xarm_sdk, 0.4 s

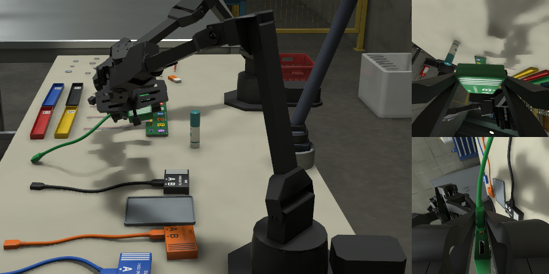R 411 28 136, -30 94 -15, -17 -21 -96, 10. L 359 56 145, -8 -80 -60, 98 4 -19, 55. Camera 191 1397 618, 1 -93 -37, -100 -2 1
right.set_servo_cartesian([411.1, 27.8, 136.0, -99.0, 13.0, 15.5])
right.set_gripper_position(127)
left.set_servo_cartesian([358.5, 55.6, 145.0, -162.4, 51.2, 106.4])
left.set_gripper_position(708)

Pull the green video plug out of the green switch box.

right.set_servo_cartesian([409.6, 28.9, 136.0, -99.0, 13.0, 15.5])
right.set_gripper_position(0)
left.set_servo_cartesian([359.5, 56.7, 145.0, -162.2, 51.2, 106.7])
left.set_gripper_position(575)
